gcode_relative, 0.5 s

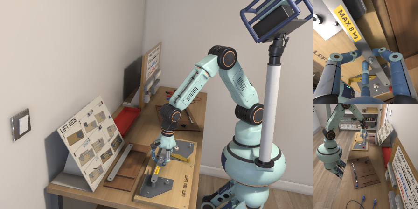R 371 302 53, 5 -1 -100, 50 -87 3, 29, tips 0 -21 145, 23 13 147, -18 9 144. Base. Camera 247 1396 784, 15 -91 -38, -98 -20 9

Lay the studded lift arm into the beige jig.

G91 G1 X0.3 Y0.3 Z-7.0 A0.0 B0.0 C0.0 S13.2
M100 (thumb) 0.0 -1.2 0.5
M100 (index) -1.5 1.4 0.0
